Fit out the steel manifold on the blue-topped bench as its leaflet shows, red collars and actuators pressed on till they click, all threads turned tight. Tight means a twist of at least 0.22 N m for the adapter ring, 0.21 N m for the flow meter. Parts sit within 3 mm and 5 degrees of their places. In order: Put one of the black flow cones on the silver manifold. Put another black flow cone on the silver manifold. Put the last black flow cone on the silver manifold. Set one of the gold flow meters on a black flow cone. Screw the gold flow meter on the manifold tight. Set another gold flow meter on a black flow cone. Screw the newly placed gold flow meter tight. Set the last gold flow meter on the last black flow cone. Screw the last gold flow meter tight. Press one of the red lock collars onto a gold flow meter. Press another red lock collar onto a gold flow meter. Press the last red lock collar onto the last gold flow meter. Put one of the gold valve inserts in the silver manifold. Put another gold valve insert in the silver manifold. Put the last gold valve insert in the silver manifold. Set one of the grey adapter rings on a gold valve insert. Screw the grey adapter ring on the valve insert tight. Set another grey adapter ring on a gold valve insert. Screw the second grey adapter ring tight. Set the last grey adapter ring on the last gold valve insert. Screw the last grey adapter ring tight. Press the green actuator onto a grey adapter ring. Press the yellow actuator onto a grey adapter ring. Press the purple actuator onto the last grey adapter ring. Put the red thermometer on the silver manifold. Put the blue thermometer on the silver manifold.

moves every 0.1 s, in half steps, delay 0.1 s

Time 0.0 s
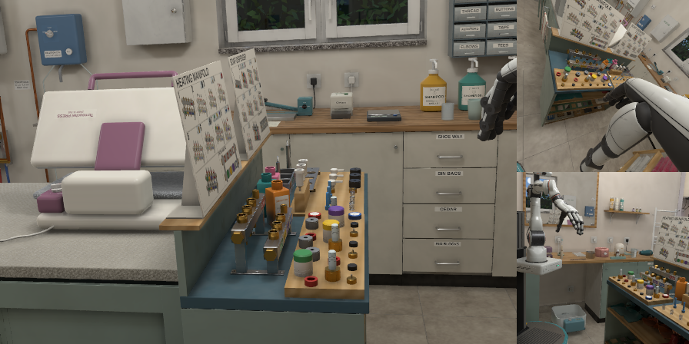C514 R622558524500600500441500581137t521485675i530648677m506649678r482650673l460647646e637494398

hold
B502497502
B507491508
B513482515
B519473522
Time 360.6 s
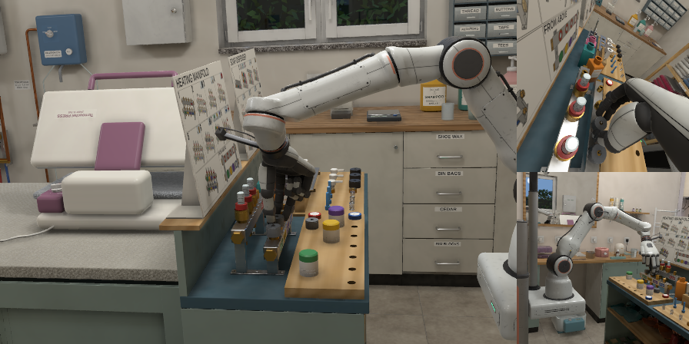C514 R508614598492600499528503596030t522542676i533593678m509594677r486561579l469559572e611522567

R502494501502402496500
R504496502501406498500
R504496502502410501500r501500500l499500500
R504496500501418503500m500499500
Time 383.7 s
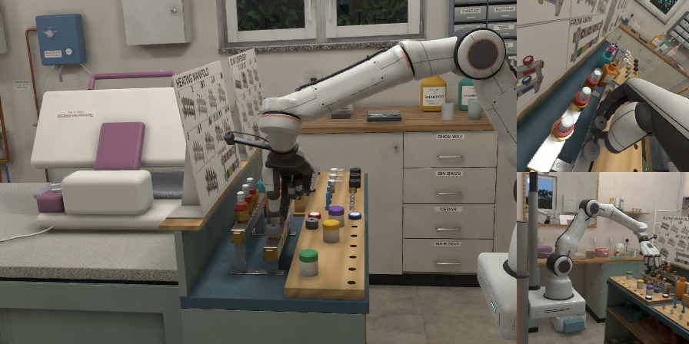C514 R508615598492600498518503598033t520540677i533594678m509594678r486557590l470554582e612521567

Rt501503500i500498500m500497500r500500504l500501503
Rt500504500i500496500m500495500
R502498501500502500500t500504500m500499500
Rt500504500i500501500m500501499
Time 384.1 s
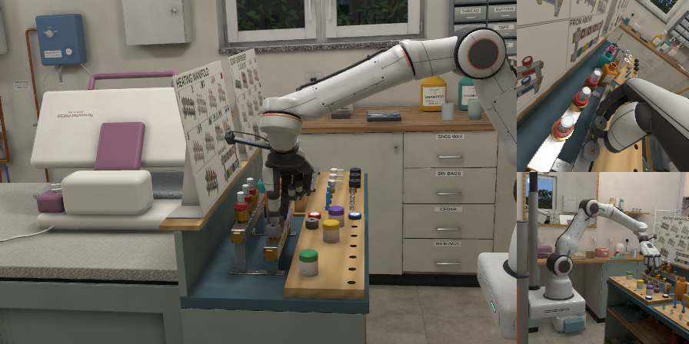C514 R508615598492600498518503598029t521542677i534592678m509592679r486557594l470555585e612521567

R503498499500510500500t500504499i500498500m500496499r499500499
R503498499500544504500t502516495i499491497m499489496r499500496l501501497
R502500501500580506500t503526491i498485496m499484495r500500496l501501496
R500500500500594506500t504529489i498485495m499483493r500500496
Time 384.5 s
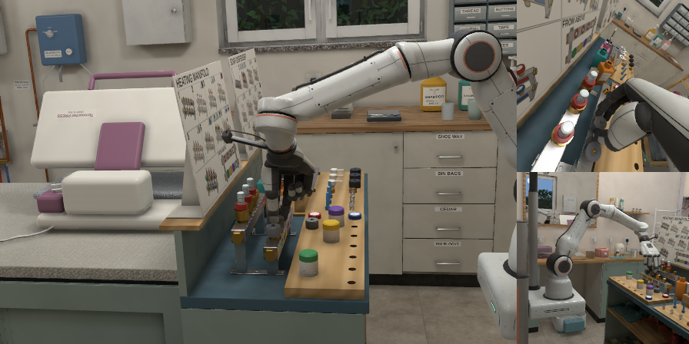C514 R508615598490600500533503595026t520544676i534591678m509592678r486557593l470556584e608523567

R501500498500596504500t507531489i497485495r500500496l501501496
R503500497499592502500i497487496m499482493r500500496
R503502497497584501500t512529490i497488496m499481492r500501496l501501497
R503502499497552501500t515529490r500501496l500501497
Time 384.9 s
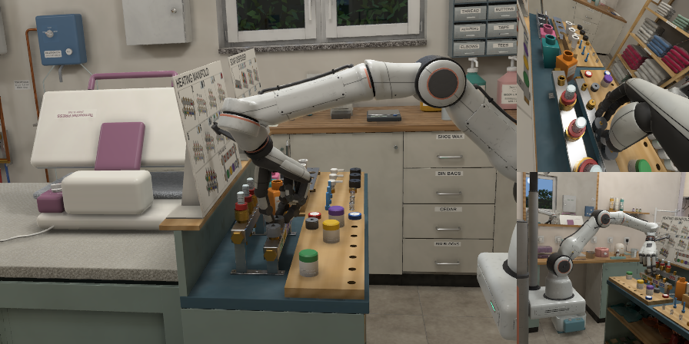C514 R507614599490599510589505545022t513547675i534588677m509592678r486557587l470557578e588540571

R503502497497520501500
Rt518528491r500501496l500501497
hold
Rt515521494i497492497m499486495
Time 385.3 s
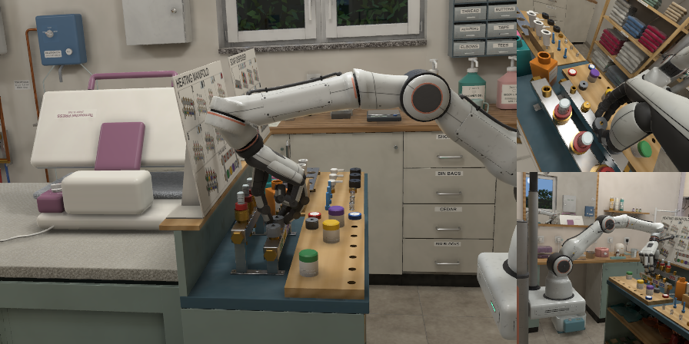C514 R507614599490599511595506532022t512547675i535588677m509592678r486558583l469559575e587542571

R503500497t505507498i499497499m500495498r500500501l500500501
R503498497498502499500t500499500i500501500m500501500r500499502
hold
R503494499500500500500t500498500i500500499m500502500
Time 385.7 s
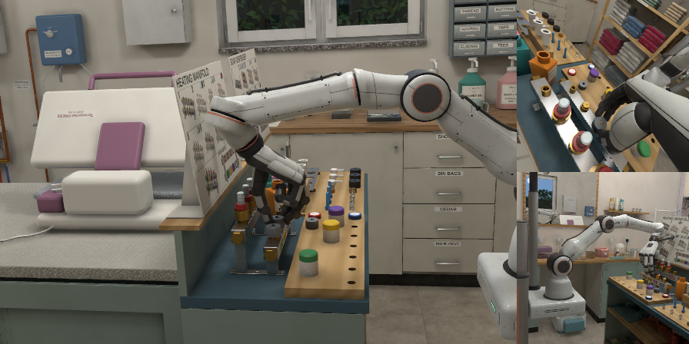C514 R508614598491599510595505532026t512545675i535590677m509593678r486558583l469559575e587542571

R502476501t500498500i500501500m500502500
R505458504500496500500t502493500i499505500m500505500r500500502l500499502
R519464523499476497500t505493501i499506501m500504500r500501505
R532480542500456496500t507494502i499504501m500502500r500500505l501498506
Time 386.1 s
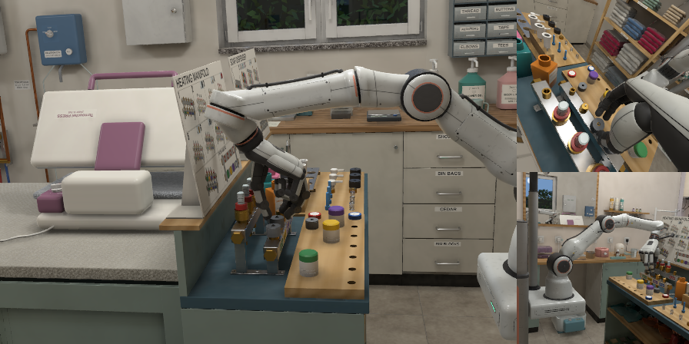C514 R508609599491599510593505536034t512541675i535594677m509597678r486557585l469558576e590539571

R538498553498444495500t506497501r499500505
R540510556499440493500t504499501l501498505
R540516556500440494500t503499500r500500503l500499503
R540516554500438494500i500501500r500500503
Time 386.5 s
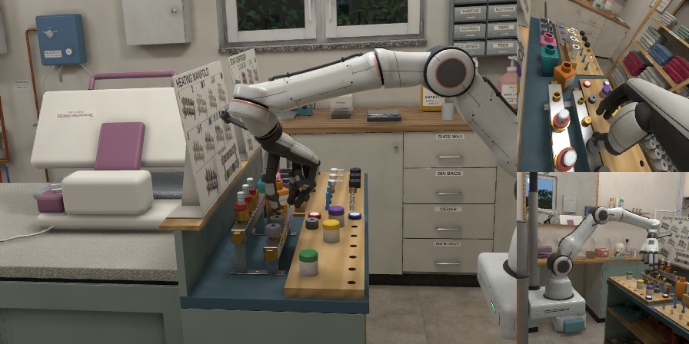C514 R516610610492600504570502571040t520536677i534596678m509598678r486557591l470556582e605526572

R542516555500438494500l500500502
R541516556502438494500
R541516556502438494500r500500501
R540516554500440494500
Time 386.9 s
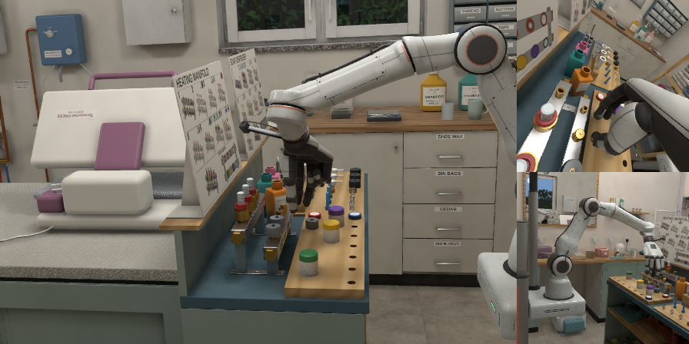C514 R523613620495600501535501594041t521536676i534597678m509598678r486557593l469555585e617519573

R537524550500444494500
R532530542502452496500
R520534526503472499500
R510530508
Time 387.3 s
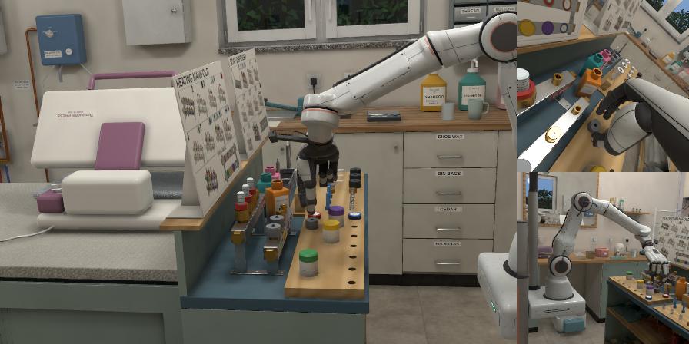C514 R531619631501600499493501600041t521536676i534597678m509598678r486557594l469555585e630514575

R504520502
hold
hold
hold
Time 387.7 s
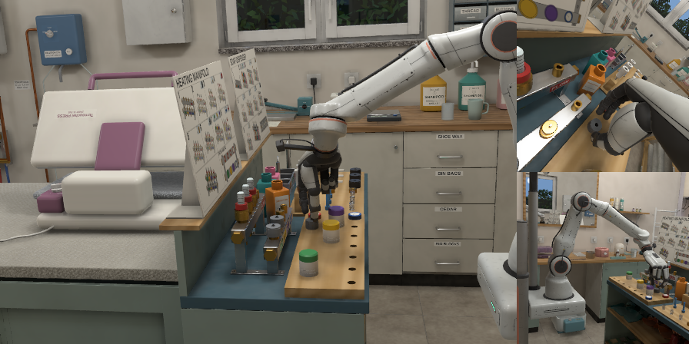C514 R532624632500600500490500599041t521536676i534597678m509598678r486557594l469555585e630514575

R500512500
R498522499
R500526500
R502522501
